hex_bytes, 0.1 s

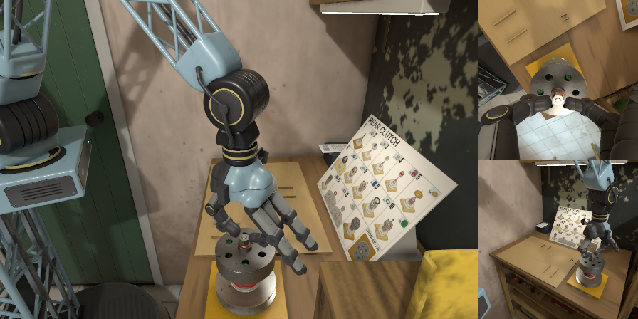R -4 397 434, 1 100 0, 85 -1 -52, 21, tips 0 -23 158, 30 125 157, 0 21 160, -30 125 157. Camera 570, -2 46 89, 100 4 0

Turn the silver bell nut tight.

8057FD8048088055B5DD3800800800800800800800800800800800800
